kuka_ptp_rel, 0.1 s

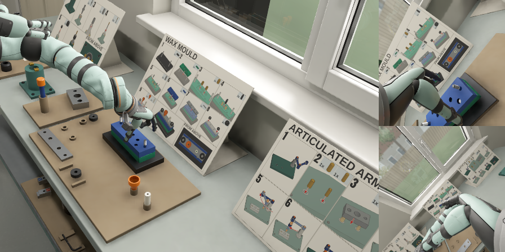R joints 126 51 -65 132 -140 80 -13, 352 100 502, 20 96 -17, 88 -26 -40, 81, tips 13 -10 103, 18 89 104, 3 90 105. L joints 78 43 -72 83 74 -100 110, 615 182 106, -6 13 -99, -93 -37 0, 59, tips 12 10 103, 13 -87 104, 5 -36 63. Torso joints 242. Camera 419 -736 827, 28 76 -59, 95 -29 9

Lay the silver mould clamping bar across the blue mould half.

R: PTP_REL {A1 0.05, A2 -0.05, A3 -0.01, A4 -0.01, A5 -0.01, A6 0.04, A7 0.02}
L: PTP_REL {A1 -0.89, A2 2.13, A3 0.13, A4 3.97, A5 0.10, A6 -0.67, A7 2.11}
L: GRIP(40.8)
L: SET_thumb({thumb_x 0.0, thumb_y -3.9, thumb_z -4.7})
